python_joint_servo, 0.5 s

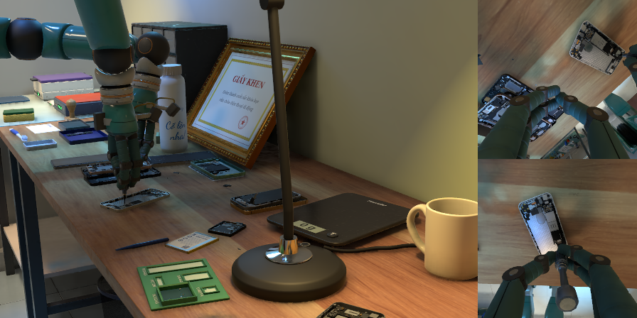R joints 142 44 -129 101 118 -47 149, 501 -90 54, 1 0 -100, 10 -100 0, 3, tips 0 -10 145, 12 9 146, -12 13 145. L joints 107 35 -74 60 -77 92 -91, 562 49 56, -29 -12 -95, -70 -65 29, 0, tips 0 6 145, 12 -4 146, -12 -3 146. Torso joints 382. Base. Camera 172 -1256 391, 43 87 -25, 90 -45 -2
right.servo_j([2.485, 0.763, -2.255, 1.763, 2.063, -0.821, 2.595])
right.gripper.move(0.003)
right.move_thumb(0.000, -0.010, 0.145)
right.move_index(0.012, 0.009, 0.146)
right.move_middle(-0.012, 0.013, 0.145)
left.servo_j([1.867, 0.613, -1.287, 1.041, -1.339, 1.612, -1.580])
left.gripper.move(0.000)
left.move_thumb(0.000, 0.006, 0.145)
left.move_index(0.012, -0.004, 0.146)
left.move_middle(-0.012, -0.003, 0.146)
torso.move(0.382)
base.move(0.000, 0.000, 0.000)

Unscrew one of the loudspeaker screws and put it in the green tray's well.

right.servo_j([2.482, 0.762, -2.257, 1.762, 2.062, -0.818, 2.595])
right.gripper.move(0.000)
right.move_thumb(0.000, 0.011, 0.134)
right.move_index(0.012, -0.001, 0.142)
right.move_middle(-0.012, -0.009, 0.135)
left.servo_j([1.867, 0.612, -1.287, 1.039, -1.339, 1.612, -1.581])
left.move_thumb(0.000, 0.004, 0.144)
left.move_index(0.012, -0.002, 0.145)
left.move_middle(-0.012, -0.002, 0.146)
